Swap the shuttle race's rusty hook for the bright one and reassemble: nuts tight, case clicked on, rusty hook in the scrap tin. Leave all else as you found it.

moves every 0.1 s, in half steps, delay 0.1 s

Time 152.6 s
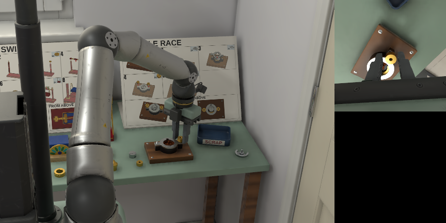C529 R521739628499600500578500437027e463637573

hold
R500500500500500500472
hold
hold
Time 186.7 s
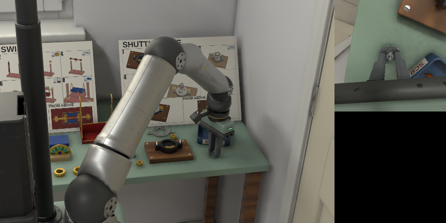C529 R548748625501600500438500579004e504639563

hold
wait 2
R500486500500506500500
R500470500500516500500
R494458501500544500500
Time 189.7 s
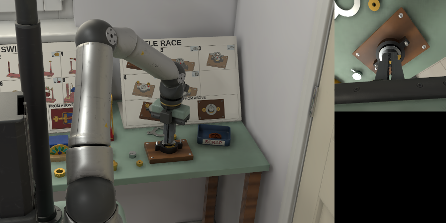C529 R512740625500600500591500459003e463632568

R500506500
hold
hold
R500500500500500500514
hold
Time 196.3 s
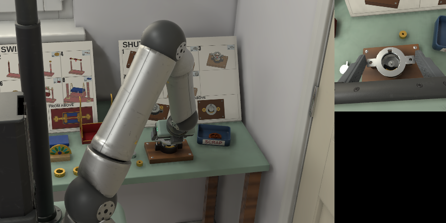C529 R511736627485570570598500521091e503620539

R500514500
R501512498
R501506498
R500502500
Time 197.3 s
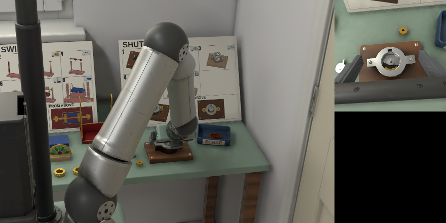C529 R511739627485570570598500521104e504621540

R500490500
R500476500
R499470502497492500500
R498478506491478498500e488492498
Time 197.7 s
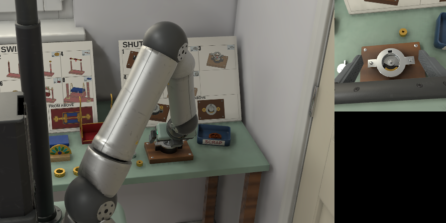C529 R511736627484570569598500522104e504619538

R499484507488468495500e476496516
R496484507487464494500e470500527
R500486516482450490500e471512544
R501492527477432486460e480530564
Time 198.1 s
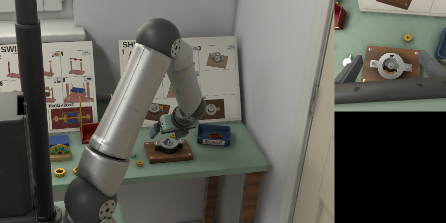C529 R511732628473576560591500541104e499619541

R503500534475422480460
R505504538478418474460
R505508541482414469467
R508512540487412466500
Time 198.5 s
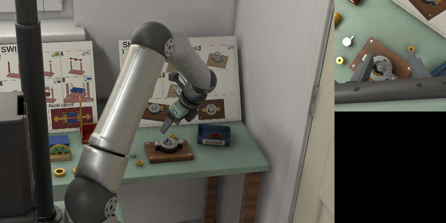C529 R511731637461590521547500588040e496631560

R511518537494412464500
R514522533499412463500
R514526527504410464500
R512528523510410466500
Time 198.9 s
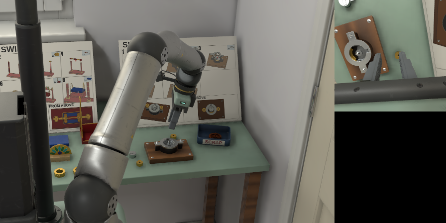C529 R514736644483598497481499598032e492641571

R508526515513408475500
R505522509510406485500
R503520505505406494500
R500518503501408498500
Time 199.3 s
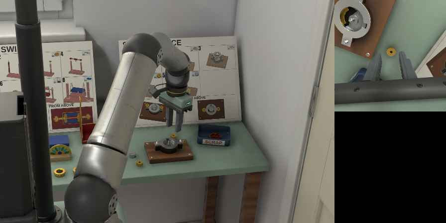C529 R516741648500600500421500561032e492641571

R499512502502412501500
R499508502500416500500
R502504501500446500500
R500502500500480500500
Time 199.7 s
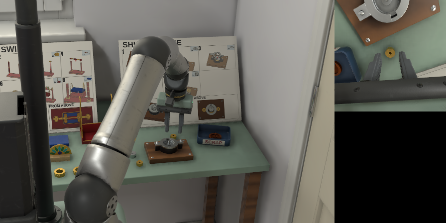C529 R516744648500600500400500502032e497642570

hold
hold
R500514500500500500496
R500526500
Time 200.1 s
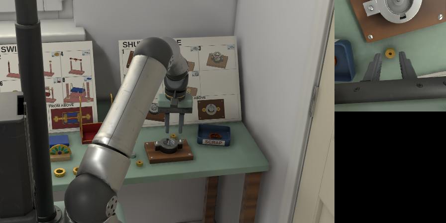C529 R516744648501600500400501498030e498643570

R500528500
R500522500
R500512500
hold
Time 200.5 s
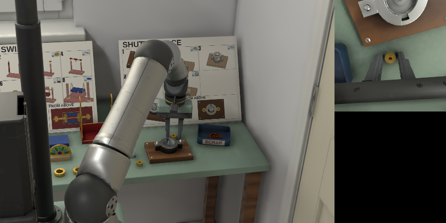C529 R516750648500600500400500498028e498645572

hold
R500500500500502500472
hold
hold
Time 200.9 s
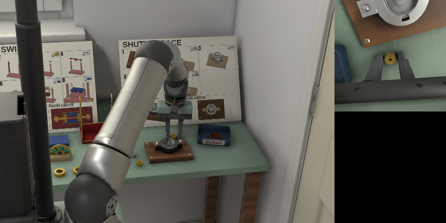C529 R516750648500600500400500498017e498645572

hold
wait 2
R500486500500492500500
R500472500500480500500
R501464498500454500500
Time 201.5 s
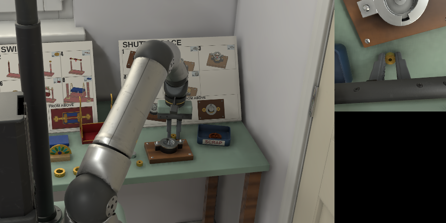C529 R516748648500600500400500494017e498644570

R502464494500426500500
R504460485499410502500
R506458477499402502500
R509464464500398500500
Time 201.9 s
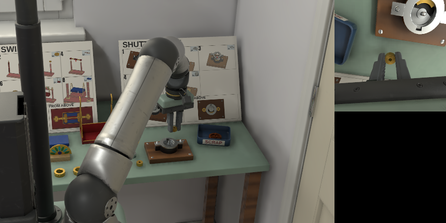C529 R516739646500600500420500440017e503639564

R510470454500394500500
R511480449500392500500
R513490453500392500500
R512496458499392502500
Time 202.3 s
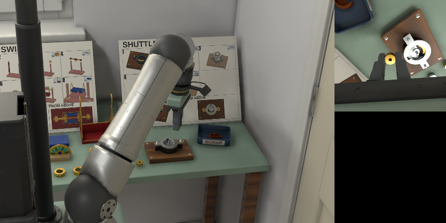C529 R519733635500600501489501401017e510634554

R509498464499394502500e528494466
R507504472500396500500
R504510480500400500500
R503512487500408500500
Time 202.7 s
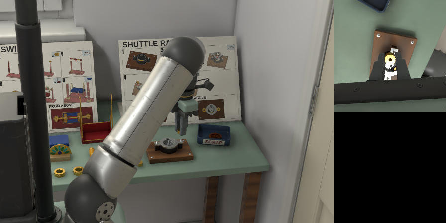C529 R520734628500600500564500423017e517634547

R501510496500420500500
R500506500500450500500
hold
hold
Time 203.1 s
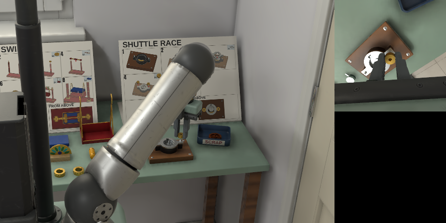C529 R521735627500600500592500462017e521636546

hold
R499506502
R499514502
R500516500
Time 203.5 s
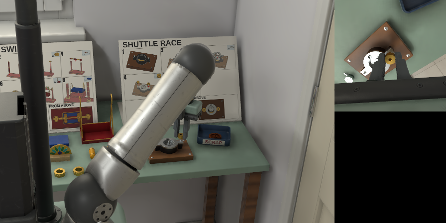C529 R521737627500600500592500461017e521637547

R500512500
R500506500
R500502500
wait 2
R500502500500548500500
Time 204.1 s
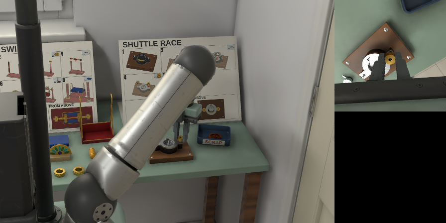C529 R521738627500600500592500461017e521637547

R500502500500598500500
R500502500500616500500
R500502500500616500500
R500502500500616500500
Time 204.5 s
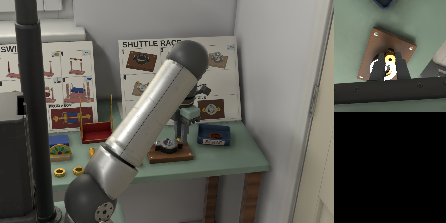C529 R521738627500600500546500411017e514633550

R500502500500618500500
R500502500500618500500
R500502500500616500500
R500502500500616500500
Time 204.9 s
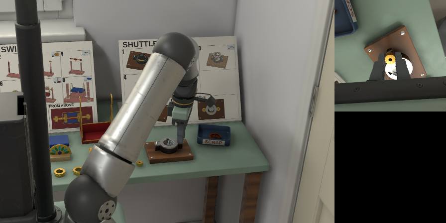C529 R521738627500600501459500409017e507630552

R500502500500616500500
R500502500500616500500
R500502500500616500500
R500502500500616500500
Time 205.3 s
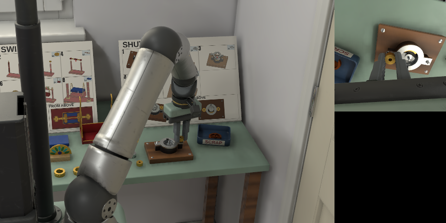C529 R521738627500600501403500474017e499629555

R500504500500618500500
R500504500500618500500
R500504500500616500500
R500504500500616500500
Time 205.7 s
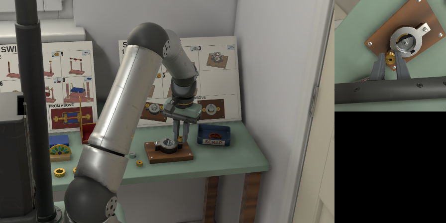C529 R521738627500600500420500560017e492628559

R500504500500616500500
R500504500500616500500e462504520
R500504500500616500500
R500504500500616500500
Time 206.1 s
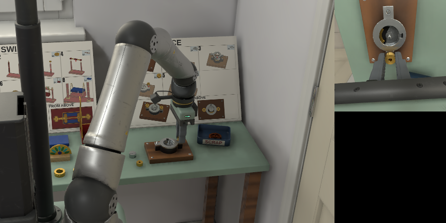C529 R521738627500600500496500600017e484629562

R500504500500616500500
R500504500500616500500
R500504500500618500500
R500504500500618500500
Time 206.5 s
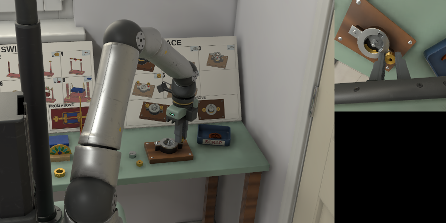C529 R521738627500600500575500566017e477630566

R500504500500616500500
R500504500500616500500
R500504500500612500500
R500504500500592500500
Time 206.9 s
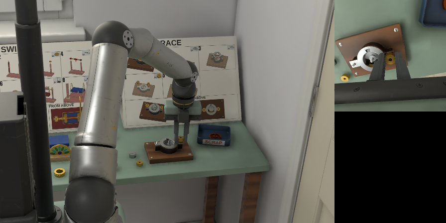C529 R521738627500600500598500482017e470633569

R500504500500570500500
R500504500499562502500e465524520
R500504500499554502500e442542532
R500504500498530499500
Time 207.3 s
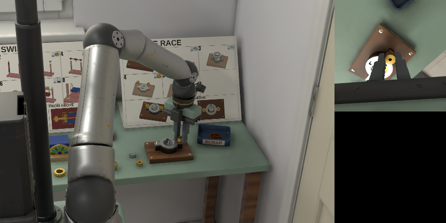C529 R521738627499600500575501433017e462638573

Re481514510
R500504500500500500500
R500504500500500500500
hold
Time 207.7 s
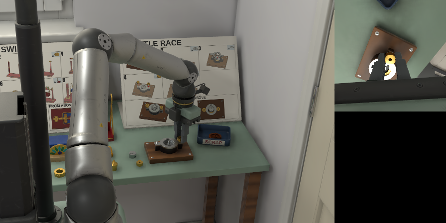C529 R521738627500600500569500427017e459640575

R500504500500498500510
hold
hold
hold
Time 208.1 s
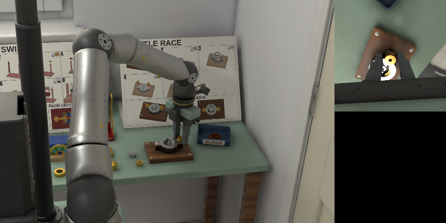C529 R521739627500600500569500427027e459640575

R500500500500488500500
R500500500500446500500
R500500500500404500500
R500500500500386500500
